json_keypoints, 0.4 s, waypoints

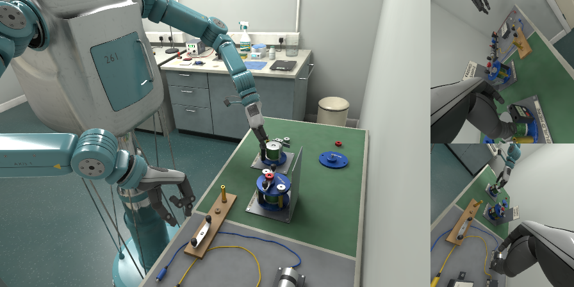R 459 -303 210, 31 -14 -94, 42 91 0, 12, tips 15 28 124, 15 65 126, 7 44 74. L 482 201 100, 27 14 -95, -49 87 -1, 30, tips 15 -16 124, 15 -78 126, 6 -44 74. Base. Camera 749 -643 656, -41 74 -53, 90 43 -9
{"right": {"points": [421.9, -285.6, 322.6, 452.5, -317.1, 209.8, 465.8, -288.5, 209.9], "thumb": [15.1, 28.1, 124.3], "index": [14.9, 65.5, 125.7], "middle": [6.7, 43.7, 73.7]}, "left": {"points": [449.5, 184.4, 213.8, 469.5, 223.0, 99.2, 494.2, 179.4, 99.8], "thumb": [14.6, -15.6, 124.2], "index": [15.0, -77.8, 125.6], "middle": [6.0, -43.6, 74.4]}, "base": [0.0, 0.0, 0.000]}

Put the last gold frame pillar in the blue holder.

{"right": {"points": [421.6, -285.9, 322.1, 452.2, -317.4, 209.3, 465.5, -288.8, 209.4], "thumb": [15.0, 28.2, 124.3], "index": [14.7, 65.3, 125.7], "middle": [6.6, 43.1, 73.2]}, "left": {"points": [454.1, 174.9, 239.9, 461.6, 216.6, 123.5, 497.5, 166.2, 124.2], "thumb": [14.6, -7.6, 124.2], "index": [15.0, -85.8, 125.6], "middle": [6.5, -43.1, 74.2]}, "base": [0.1, 0.0, 0.000]}
